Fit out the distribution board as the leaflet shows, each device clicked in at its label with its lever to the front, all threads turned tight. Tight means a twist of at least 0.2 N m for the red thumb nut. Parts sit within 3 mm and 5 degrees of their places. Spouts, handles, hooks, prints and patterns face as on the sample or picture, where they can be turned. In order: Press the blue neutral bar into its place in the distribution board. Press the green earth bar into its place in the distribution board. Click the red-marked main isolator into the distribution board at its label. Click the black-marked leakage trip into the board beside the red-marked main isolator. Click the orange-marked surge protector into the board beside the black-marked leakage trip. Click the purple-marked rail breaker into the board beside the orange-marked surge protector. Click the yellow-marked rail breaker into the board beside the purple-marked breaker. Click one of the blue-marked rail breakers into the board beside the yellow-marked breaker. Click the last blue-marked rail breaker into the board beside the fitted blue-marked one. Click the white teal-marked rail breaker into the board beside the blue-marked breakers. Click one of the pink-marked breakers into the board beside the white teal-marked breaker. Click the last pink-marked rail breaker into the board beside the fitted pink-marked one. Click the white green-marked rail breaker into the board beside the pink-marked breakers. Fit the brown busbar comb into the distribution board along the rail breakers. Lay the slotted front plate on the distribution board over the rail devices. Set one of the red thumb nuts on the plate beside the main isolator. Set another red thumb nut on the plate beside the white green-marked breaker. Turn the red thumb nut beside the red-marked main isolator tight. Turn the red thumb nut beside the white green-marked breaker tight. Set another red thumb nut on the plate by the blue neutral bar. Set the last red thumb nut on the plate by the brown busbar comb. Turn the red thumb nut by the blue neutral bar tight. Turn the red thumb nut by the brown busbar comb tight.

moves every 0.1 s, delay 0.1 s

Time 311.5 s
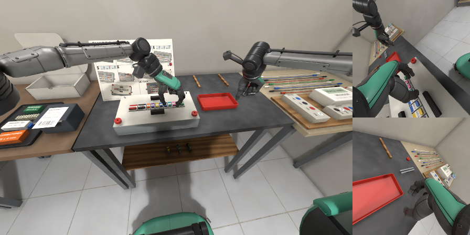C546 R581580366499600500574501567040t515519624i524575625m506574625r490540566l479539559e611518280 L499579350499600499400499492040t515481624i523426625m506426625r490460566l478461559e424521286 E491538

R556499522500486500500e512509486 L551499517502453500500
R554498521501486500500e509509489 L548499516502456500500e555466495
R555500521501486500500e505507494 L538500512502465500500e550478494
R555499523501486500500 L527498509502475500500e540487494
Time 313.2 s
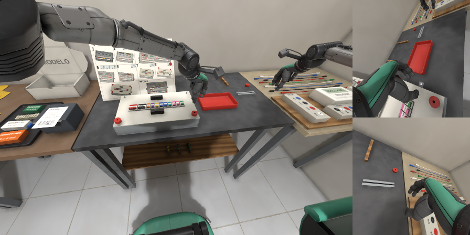C546 R633579387499600500536500593040t515519624i524575625m506574625r490540566l479539559e612526281 L526578358499600500440500420040t515481624i523426625m506426625r490460566l478461559e454504284 E491538

B517501500
B523501501
B529501501
B532501500
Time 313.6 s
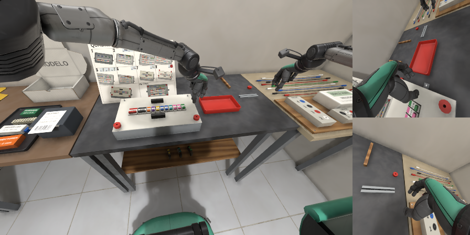C546 R633579387499600500536500593040t515519624i524575625m506574625r490540566l479539559e612526281 L526578359499600500440500420040t515481624i523426625m506426625r490460566l478461559e454504284 E491538

B534501500
B536502501
B537502501
B535502500
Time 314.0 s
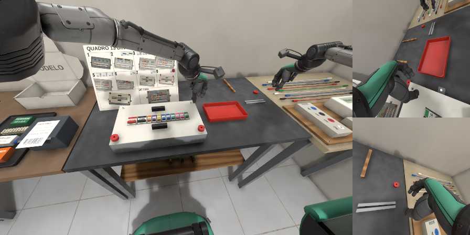C546 R633579387499600500537500593040t515519624i524575625m506574625r490540566l479539559e611526281 L526578358499600500440500420040t515481624i523426625m506426625r490460566l478461559e454504284 E491538

B533501500
R501499499 B530501501
B526501501
B521501500
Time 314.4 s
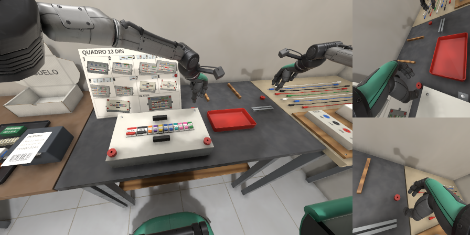C546 R633579387499600500536501593040t515519624i524575625m506574625r490540566l479539559e612526279 L526578358499600500440500420040t515481624i523426625m506426625r490460566l478461559e454504282 E491538

B515501500
B508500500
hold
L501498497
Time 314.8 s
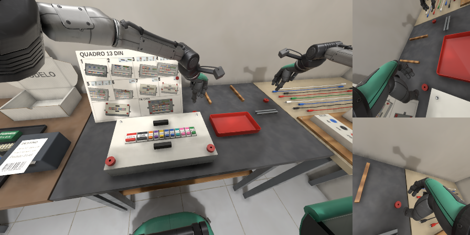C547 R633579387499600499536501593040t515519624i524575625m506574625r490540566l479539559e612526280 L526578358500600500440500420040t515481624i523426625m506426625r490460566l478461559e454504283 E491538

hold
hold
hold
hold
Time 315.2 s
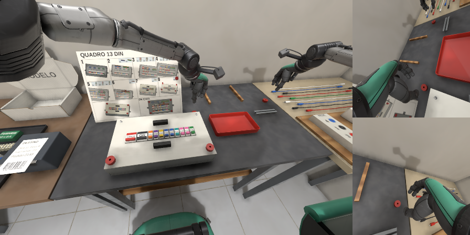C546 R633579387499600500536501593040t515519624i524575625m506574625r490540566l479539559e612526281 L526578358499600500440500420040t515481624i523426625m506426625r490460566l478461559e454504283 E491538

hold
hold
L500509499
L499520500e498513506
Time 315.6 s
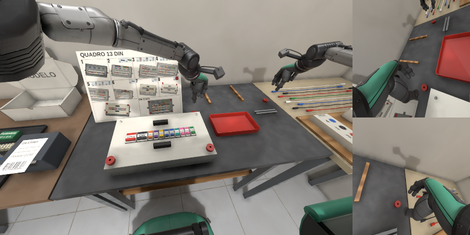C546 R633579387499600500536501593040t515519624i524575625m506574625r490540566l479539559e611526281 L526578358500600500440500420040t515481624i523426625m506426625r490460566l478461559e454504284 E491538

L499530501501500500500e495521509
L498534501e494523509
L499533500501500500500e495525508
L500529500e496525507
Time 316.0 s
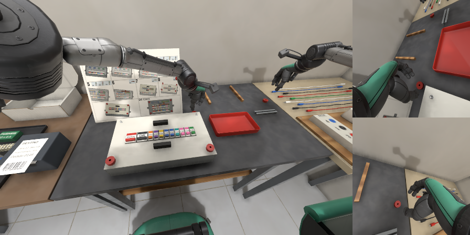C546 R633579387499600500536501593040t515519624i524575625m506574625r490540566l479539559e611526281 L525592359499600501440500420040t515481624i523426625m506426625r490460566l478461559e452512287 E491538

L500525500e496522505
L500518500t500497500i500503500m500502500e498517504
L500511499t500492500i500509500m500508500e498511502
Lt500488500i500512500m500512500
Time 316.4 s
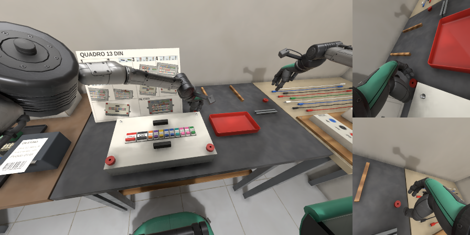C546 R633579387499600500537501593040t515519624i524575625m506574625r490540566l479539559e611526281 L525602359499600501440501420034t515478624i524429626m506428625r490460566l478461559e450522289 E491538

Lt500489500i500511500m500512500
Lt500494500i500506500m500505500
L500500500t500497499i500503499m500501499
Lt501489497i499505498m500503498r500499498l501500498
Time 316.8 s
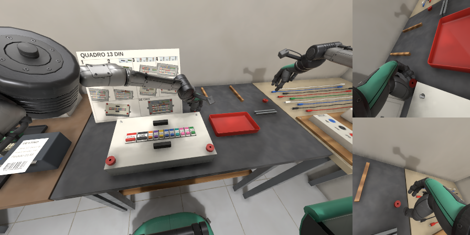C546 R633579387499600500536501593040t515519624i524575625m506574625r490540566l479539559e611526281 L525602359499600501441501420021t515473625i524437626m506436626r490460566l478461559e450522289 E491538

Lt502482494i498508497m500507497r500500497
Lt502481494i498509497m499508497l501500497
Lt502481494i498511497m499509497r500500497
Lr500500497l501500498
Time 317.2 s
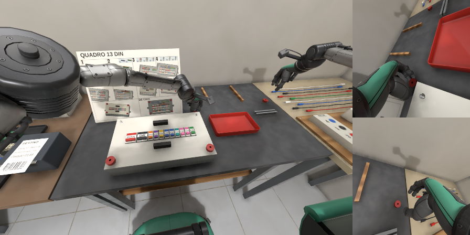C546 R633579387499600500536501593040t515519624i524575625m506574625r490540566l479539559e611526281 L525602359499600501441501420019t515471624i524436626m506437625r490460563l479461557e450522289 E491538

Lr500500497l500500498
Li499512496r500500497l500500498
L500499500
L500493499r500499497l500499498e495500500
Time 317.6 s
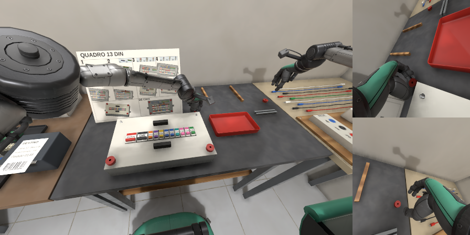C546 R633579387499600500536501593040t515519624i524575625m506574625r490540566l479539559e611526281 L525602359499600501440501420019t515471624i524437626m506437625r490460560l479460554e450522289 E491538

L500484499e490500500
L499471500e486500500
L496461500500498500500r500499498l500499498e483496499
L486461499500490500500e482486497
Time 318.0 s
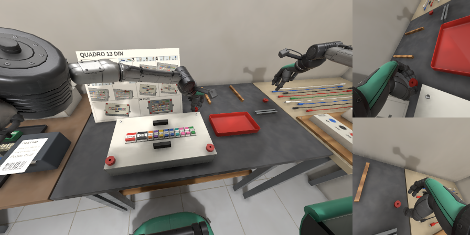C546 R633579387499600500536501593040t515519624i524575625m506574625r490540566l479539559e611526281 L525590359499600502441501419019t515471624i525437626m506437625r490459557l478459552e445521289 E491538

L474468497500481500500e481473493
L458481495500470500500r499498499
L445494492500461500500e476476490
L440498492500457500500e473487491
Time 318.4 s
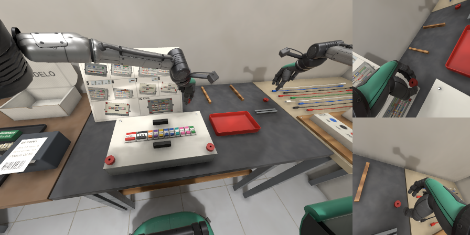C547 R633578387499600500537501593040t515519624i524575625m506574625r490540566l479539559e611525280 L508581356500600502479502402019t515471624i525437626m506437625r490457556l478459551e435509285 E491538

L438500492500456500500e475497494
L438501492499456500500e478501495
L439502492499455500500e484499495
L439501491499455500500
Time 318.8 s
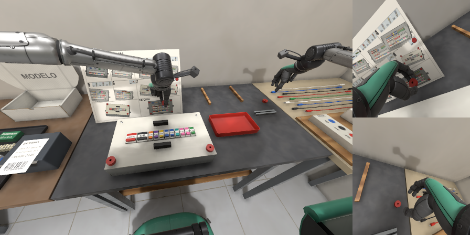C546 R633580388499600500536501593040t515519624i524575625m506574625r490540566l479539559e611526281 L486582354500600502535502406019t515471624i525437626m506437625r490457556l478459551e427510284 E491538

L440501488499454501500
L442500480499453501500e489498495
L446501472499451500500e489498495
L453500465499453500500e488497494
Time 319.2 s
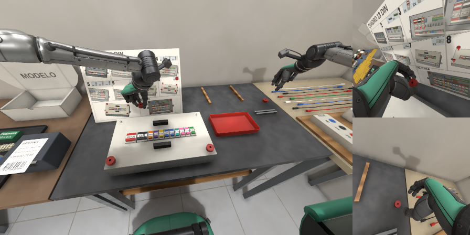C546 R633579387499600500536501593040t515519624i524575625m506574625r490540566l479539559e611526281 L461581347500600502586501450019t515471624i525437626m506437625r490457556l478459551e421508281 E491538

L462499461499457500500e487495492
L473500466499467501500e489497493
L484501476498478501500e491500495
L493501488498489500500
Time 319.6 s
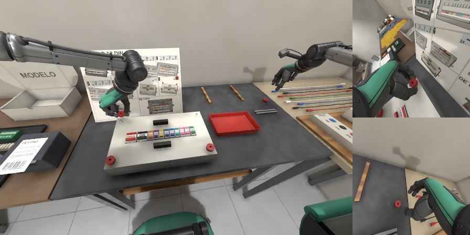C546 R633579387499600500537501593040t515519624i524575625m506574625r490540566l479539559e612526281 L446581333500600503600500503019t515471624i525437626m506437625r490457556l478459551e415506277 E491538

L498501495
L500500499499499500500
hold
hold
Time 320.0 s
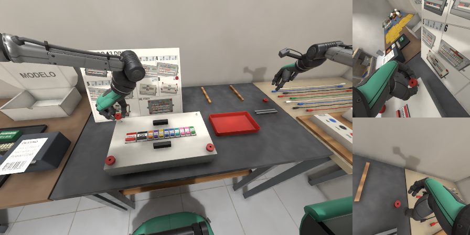C546 R633579387499600500537501593040t515519624i524575625m506574625r490540566l479539559e612526281 L445581331500600501600500510019t515471624i525437626m506437625r490457556l478459551e414507277 E491538

hold
R500510500 L501506499
R499521501 L501511499499499500500
R499530501 L501512499
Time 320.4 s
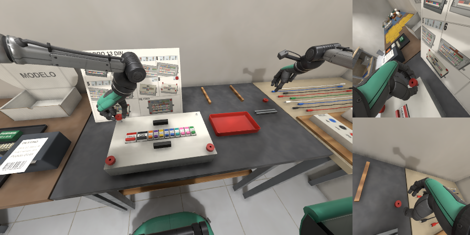C546 R633582387499600500537501593040t515519624i524575625m506574625r490540566l479539559e612526281 L446583330500600501600500510019t515471624i525437626m506437625r490457556l478459551e414507277 E491538

R500533502 L500509500
R500533501
R499530501501499500500 L500501499
R500525500
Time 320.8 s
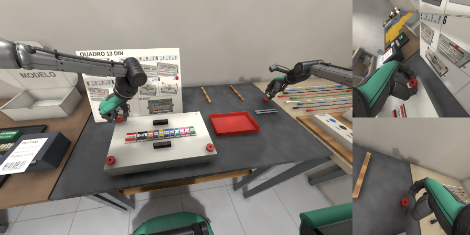C546 R633597388499600500536500593040t515519624i524575625m506574625r490540566l479539559e610532283 L445586330500600501599500510018t515471624i525437626m506437625r490457556l478459551e414509278 E491538

R500519500t500503500i500498500m500497500
R500511500t500508500i500492500m500492500
Rt500512500i500488500m500488500
Rt500511500i500488500m500488500
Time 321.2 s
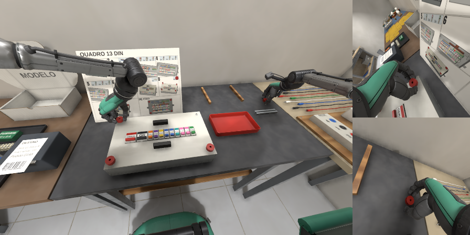C546 R633603388499600500536500593027t515526624i524568625m506567625r490540566l479539559e609535284 L445586330500600501599500510018t515471624i525437626m506437625r490457556l478459551e414509278 E491538

Rt500502500i500499500m500498500
Rt501508498i499498499m500497498r500500498l500501499
Rt502516495i499495498m500495497r500500497l501500497 Lt501482495i497512496m501508497
Rt502517494i499492497m500493496
